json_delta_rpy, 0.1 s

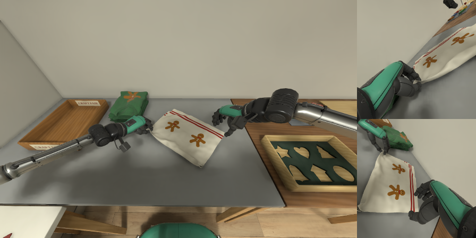R 463 -172 122, 6 2 -100, 88 46 6, 45, tips 15 17 124, 21 76 125, 4 77 125, -13 77 122, -28 79 110. L 537 149 21, 33 -29 -90, -71 55 -44, 0, tips 17 -44 122, 22 -58 126, 4 -55 124, -13 -51 122, -28 -54 110. Base. Head 0 36. Camera 150 -1 482, 71 0 -70, 0 -100 0

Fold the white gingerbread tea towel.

{"left": {"position": {"x": 1.6, "y": -7.1, "z": 0.1}, "rotation": {"roll": 0.0, "pitch": 0.0, "yaw": -0.7}}, "base": {"forward": 0.5, "left": 1.4, "turn_left": 0.5}}
